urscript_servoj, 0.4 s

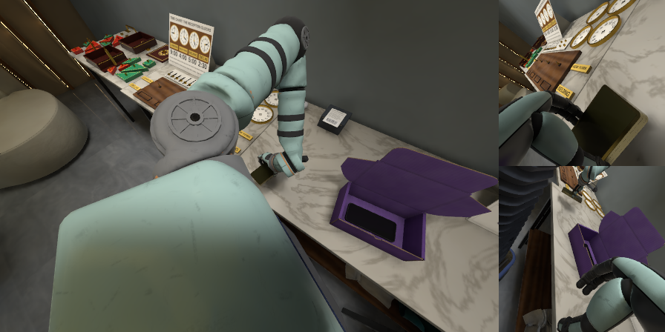R joints 9 75 -12 105 129 -81 -38, 364 -356 202, 0 1 -100, 25 97 1, 44, tips 13 11 105, 18 68 105, 4 68 105. L joints 87 53 -140 126 -144 84 -5, 253 346 79, 0 0 -100, 15 -99 0, 60, tips 13 -1 105, 17 -73 105, 3 -74 105. Torso joints 354. Base. Head 63 58. Camera 39 61 670, 21 48 -85, 89 -45 -3
servoj([0.1497, 1.3018, -0.2109, 1.8373, 2.2570, -1.4192, -0.6685]) # right
rq_move(117) # right
set_thumb([0.013, 0.011, 0.105]) # right
set_index([0.018, 0.068, 0.105]) # right
set_middle([0.004, 0.068, 0.105]) # right
servoj([1.5192, 0.9299, -2.4356, 2.2045, -2.5115, 1.4649, -0.0845]) # left
rq_move(66) # left
set_thumb([0.013, -0.001, 0.105]) # left
set_index([0.017, -0.073, 0.105]) # left
set_middle([0.003, -0.074, 0.105]) # left
set_torso([0.354])
set_base([0.000, 0.000, 0.0000])
set_head([1.1029, 1.0085])

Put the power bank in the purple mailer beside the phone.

rq_move(116) # right
set_index([0.017, 0.068, 0.105]) # right
servoj([1.5549, 0.9485, -2.4402, 2.2361, -2.4958, 1.4772, -0.0993]) # left
rq_move(113) # left
set_thumb([0.014, -0.035, 0.101]) # left
set_index([0.017, -0.050, 0.103]) # left
set_middle([0.003, -0.062, 0.104]) # left
set_base([0.000, 0.000, -0.0003])
set_head([1.1016, 1.0082])
